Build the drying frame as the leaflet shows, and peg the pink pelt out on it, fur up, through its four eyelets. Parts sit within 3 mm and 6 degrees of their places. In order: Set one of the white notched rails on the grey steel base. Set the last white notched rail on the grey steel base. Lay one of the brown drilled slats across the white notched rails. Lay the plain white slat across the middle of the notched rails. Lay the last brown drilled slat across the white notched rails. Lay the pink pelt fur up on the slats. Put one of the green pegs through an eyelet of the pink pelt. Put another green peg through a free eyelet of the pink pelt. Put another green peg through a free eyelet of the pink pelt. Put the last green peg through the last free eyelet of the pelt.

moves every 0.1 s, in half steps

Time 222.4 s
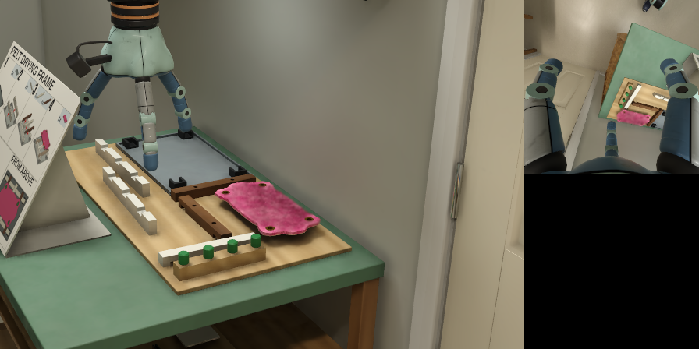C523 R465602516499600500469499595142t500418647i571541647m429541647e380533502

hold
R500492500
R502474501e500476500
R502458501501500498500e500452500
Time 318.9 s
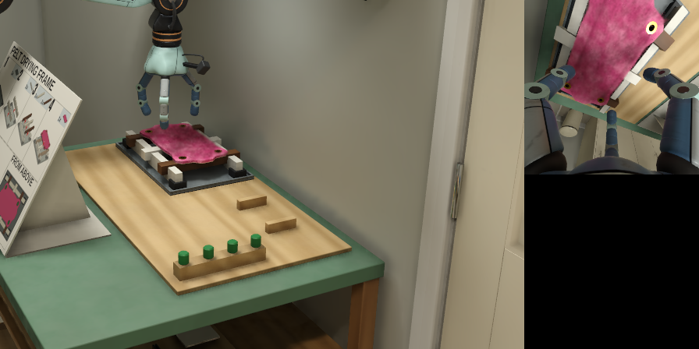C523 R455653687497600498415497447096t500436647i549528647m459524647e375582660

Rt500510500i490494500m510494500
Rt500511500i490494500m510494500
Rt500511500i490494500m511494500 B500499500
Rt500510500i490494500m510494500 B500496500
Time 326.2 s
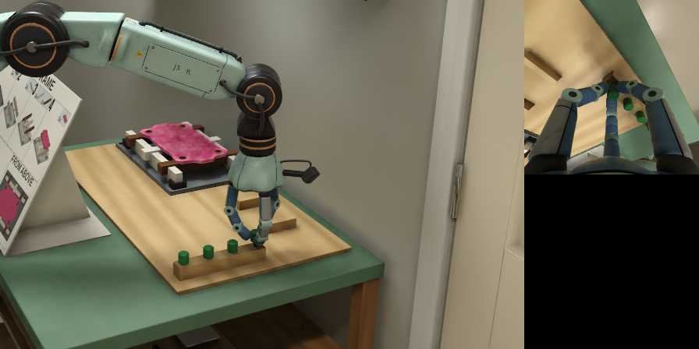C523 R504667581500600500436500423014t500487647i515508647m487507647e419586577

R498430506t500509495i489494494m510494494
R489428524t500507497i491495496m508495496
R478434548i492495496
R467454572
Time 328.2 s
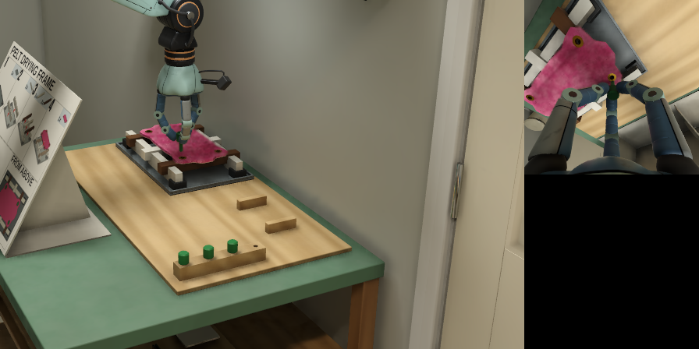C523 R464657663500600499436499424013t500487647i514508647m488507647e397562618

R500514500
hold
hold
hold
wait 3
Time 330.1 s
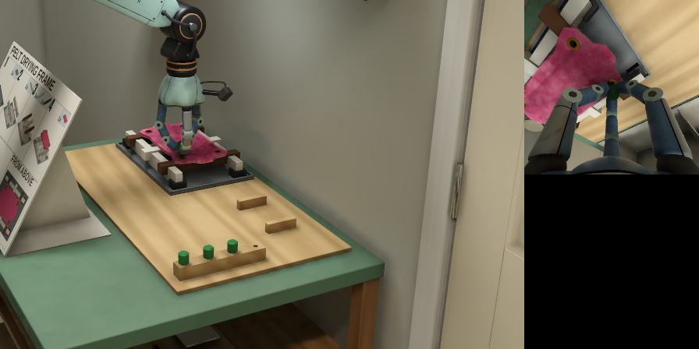C523 R465661663498600499436498424013t500487647i514508647m488507647e399565619

R500504500
R500502500
hold
hold
R500504500
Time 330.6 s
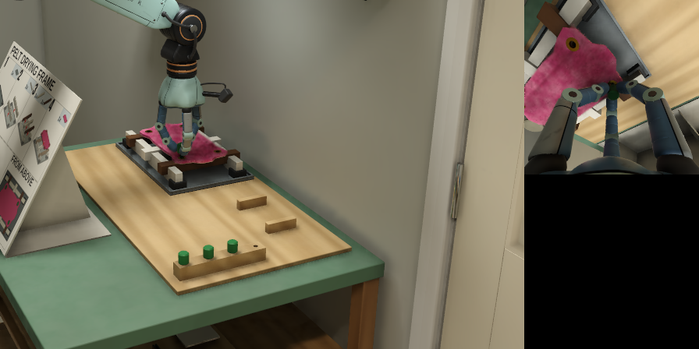C523 R465662663498600499436498424013t500487647i514508647m488507647e399566619

R500508500
R500510500
R500510500
R500510500
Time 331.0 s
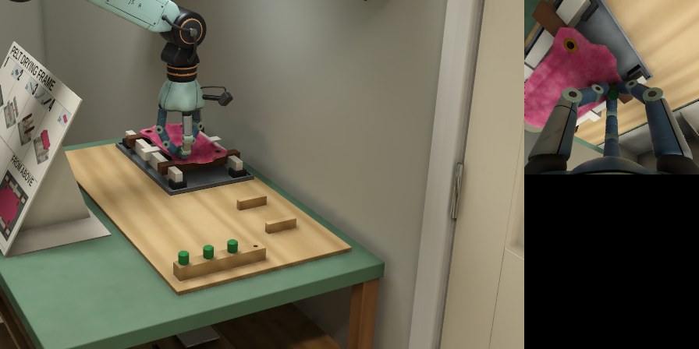C523 R465664663498600499436498424013t500487647i514508647m488507647e399567620

R500508500
hold
Ri491494495m508494495
Ri490494495m509493495
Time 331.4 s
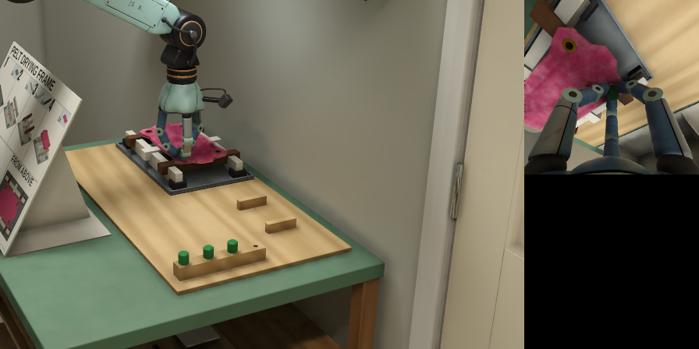C523 R465665663498600499436498424013t500487647i514508647m488507647e400567620

Rt500508496i489493494m510492494
Rm511493494
hold
Rt500507497i491495495m508495495
Rt500502499i497498499m503498499
Rt500499500i501501500m499500500
Rt500496500i503501500m497501500
Rt500495500i504502500m495502500
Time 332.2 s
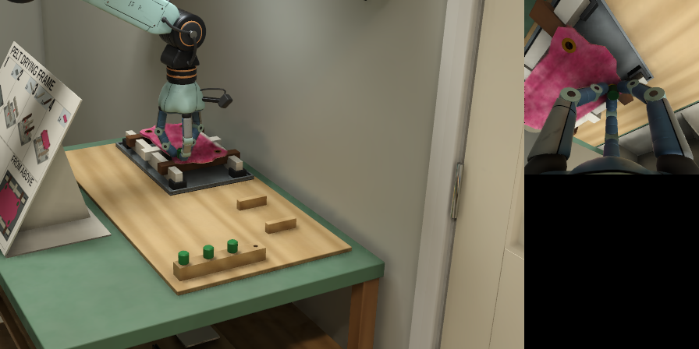C523 R465665663498600499436498424017t500485646i516509647m486508647e400567620

Rt500481500i515508500m485509500
Rt500477499i516509500m480512499
Rt500476499i511507500m481512499
Rt500483499i504502500m490506500
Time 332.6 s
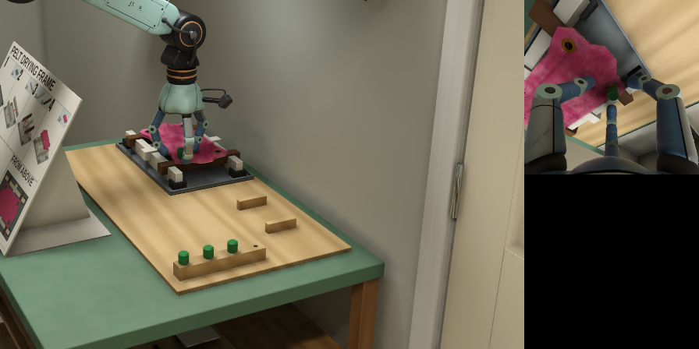C523 R465665663498600499436498424058t500461646i530517647m467519646e400567620

Rm500500501
Rt500504501m504497501
Rt500509501
Rt500509501
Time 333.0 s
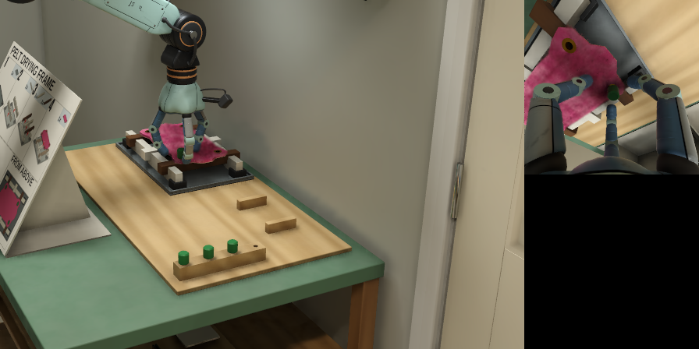C523 R465665663498600499436498424055t500462646i530517647m470517647e400567620

Rt500506501
Rt500504500
hold
Rt500503500
R500496500
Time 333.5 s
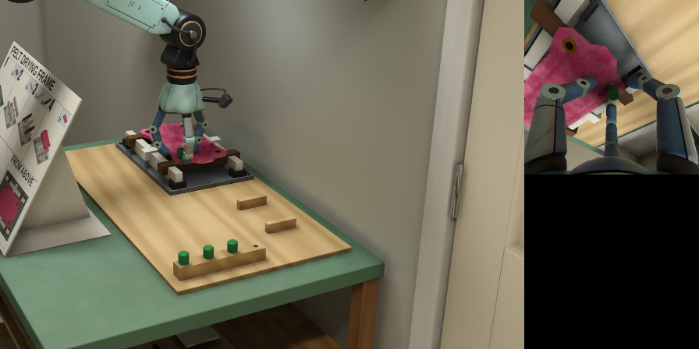C523 R465665663498600499436498424051t500467647i530517647m470517647e399567620

R500486500
R500474500t500499500
R501464496t500498500
R507458476498490499500
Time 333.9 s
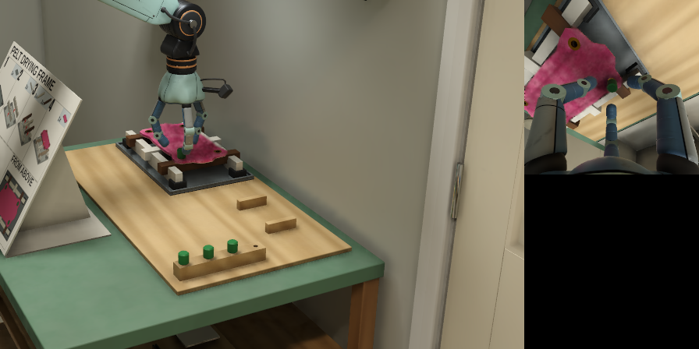C523 R465659662499600499436498423052t500467647i530517647m470517647e399564619

R516456451497478498500
R523472429494470498500
R525490416494466498500
R525500416495464497500
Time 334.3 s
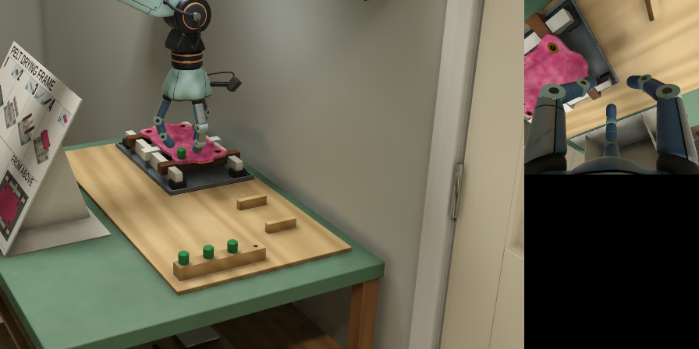C523 R470654646501600496456497410052t500466647i530517647m470517647e399558612

R524500420495462497500
R522500423495464497500
R522500428496464495500
R521500430496464495500
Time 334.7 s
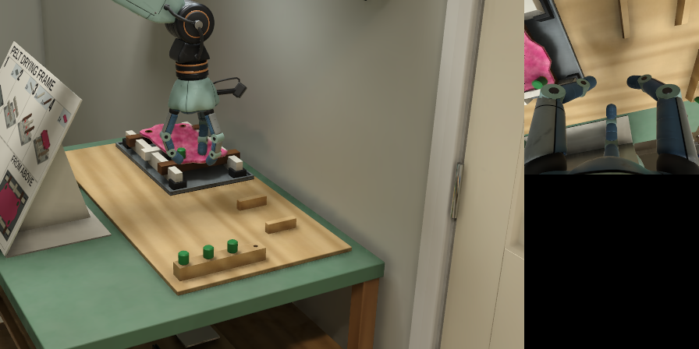C523 R476654630506600494483495402052t500466647i530517647m470517647e400554604

R521500432496464495500
R521500432496466495500
R519500431496466495500
R518498433496464495500
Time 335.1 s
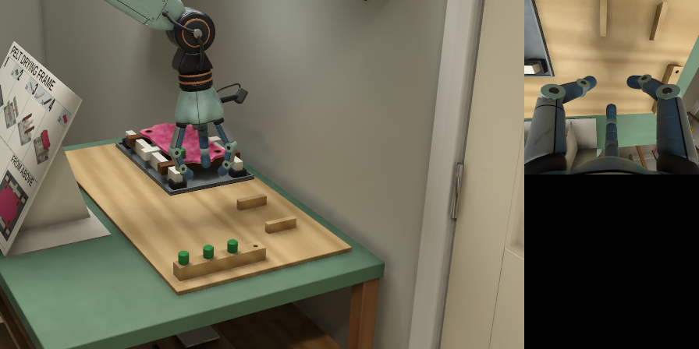C523 R481654615511599494509493401052t500466647i530517647m470517647e400551597

R520500434497464493500
R519502431499464494500
R522500428498464496500
R523498426499464494500
